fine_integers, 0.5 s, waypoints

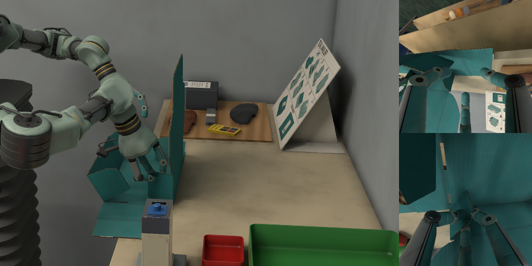R 568 -108 59, 38 19 -90, 41 84 35, 0, tips 0 -8 141, 3 3 147, -6 3 147. L 462 256 82, 55 -31 -78, -12 89 -44, 61, tips 0 39 147, 33 -20 147, -33 -19 147. Base. Camera 724 -1578 707, -3 94 -34, 100 5 3
56754,-10806,5877,6918,26896,4076,0,0,-767,14056,340,322,14679,-561,313,14719,46202,25613,8172,-3340,25255,-5409,6094,0,3866,14658,3326,-1953,14654,-3310,-1903,14667,0,0,0

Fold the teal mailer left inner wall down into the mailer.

56617,-10803,4459,6963,27096,4002,3686,0,1046,12962,-3027,-1760,11275,2953,-1711,11310,44772,33363,1220,-4999,23039,-7587,5883,0,3725,14658,3312,-1846,14639,-3208,-1879,14666,2,-10,-2
